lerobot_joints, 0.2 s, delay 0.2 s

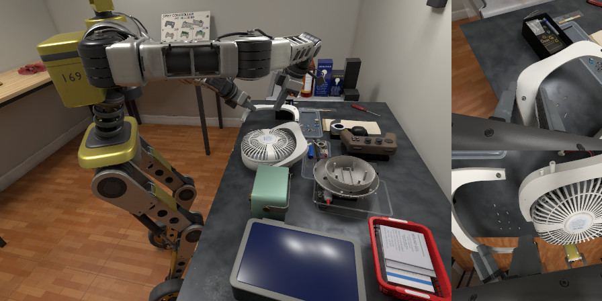R joints 86 16 -97 55 -68 91 54, 505 -81 895, -33 18 -92, -29 -95 -8, 0. L joints 43 21 -73 109 2 -103 -92, 462 83 833, 66 24 -71, 34 -94 0, 30. Torso joints 395. Base. Camera 160 -799 1271, 17 80 -57, 96 -26 -8
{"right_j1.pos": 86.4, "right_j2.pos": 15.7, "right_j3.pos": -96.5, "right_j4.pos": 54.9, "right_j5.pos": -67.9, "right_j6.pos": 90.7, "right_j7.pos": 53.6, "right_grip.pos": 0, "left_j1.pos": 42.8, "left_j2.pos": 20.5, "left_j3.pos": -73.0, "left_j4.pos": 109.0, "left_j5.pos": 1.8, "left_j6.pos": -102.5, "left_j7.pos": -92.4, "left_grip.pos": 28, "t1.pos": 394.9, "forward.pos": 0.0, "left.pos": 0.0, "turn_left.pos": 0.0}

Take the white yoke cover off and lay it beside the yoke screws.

{"right_j1.pos": 86.4, "right_j2.pos": 15.8, "right_j3.pos": -96.5, "right_j4.pos": 55.0, "right_j5.pos": -67.9, "right_j6.pos": 90.6, "right_j7.pos": 53.8, "right_grip.pos": 0, "left_j1.pos": 39.0, "left_j2.pos": 20.3, "left_j3.pos": -76.3, "left_j4.pos": 101.6, "left_j5.pos": -2.2, "left_j6.pos": -94.7, "left_j7.pos": -88.5, "left_grip.pos": 19, "t1.pos": 394.9, "forward.pos": 0.0, "left.pos": 0.0, "turn_left.pos": 0.0}
